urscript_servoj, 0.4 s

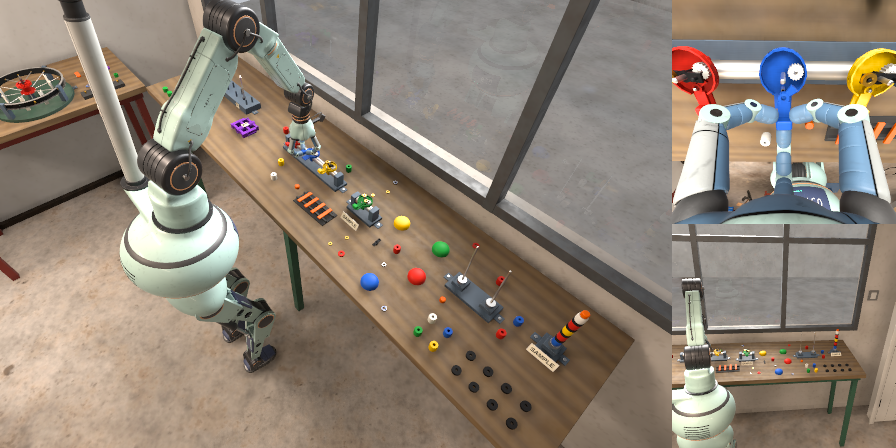R joints -9 33 109 -2 31 131, 458 79 86, 1 0 -100, -50 -87 -1, 15, tips 0 -16 132, 14 7 132, -13 7 132. Torso joints 301. Base. Camera -192 -851 1021, 42 49 -76, 76 -65 0
servoj([-0.1654, 0.5840, 1.9103, -0.0328, 0.5324, 2.2822])
rq_move(229)
set_thumb([0.000, -0.016, 0.132])
set_index([0.014, 0.007, 0.132])
set_middle([-0.013, 0.007, 0.132])
set_torso([0.301])
set_base([0.000, 0.000, 0.0000])

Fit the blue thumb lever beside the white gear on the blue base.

servoj([-0.1664, 0.6177, 1.9141, -0.0351, 0.4949, 2.2918])
rq_move(255)
set_thumb([0.000, -0.012, 0.130])
set_index([0.007, 0.002, 0.127])
set_middle([-0.007, 0.004, 0.128])
set_base([0.000, 0.000, -0.0001])
